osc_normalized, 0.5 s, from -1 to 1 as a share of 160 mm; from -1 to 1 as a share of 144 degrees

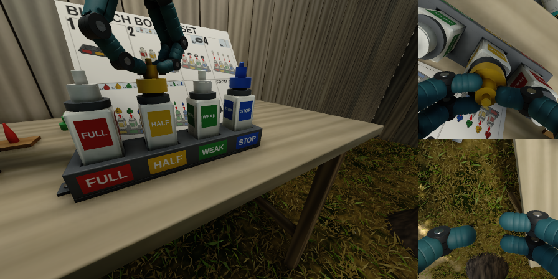R 358 -260 254, 0 1 -100, 94 34 1, 20, tips 0 -19 129, 12 18 131, -12 18 131. L 409 80 141, 0 0 -100, -86 52 0, 11, tips 0 14 129, 12 -13 130, -12 -14 130. Base. Head 0 25. Camera 188 0 147, 91 0 -42, 0 -100 0

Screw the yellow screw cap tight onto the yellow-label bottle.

[0.000, 0.000, 0.000, 0.000, 0.000, 0.000, 0.68, 0.000, 0.000, 0.000, 0.000, 0.000, 0.000, 0.000, 0.000, 0.000, 0.001, 0.003, -0.004, -0.003, 0.000, -0.191, 0.72, 0.000, 0.075, 0.023, 0.000, -0.063, 0.021, 0.000, -0.074, 0.020, 0.000, 0.000, 0.000, 0.000, 0.000]
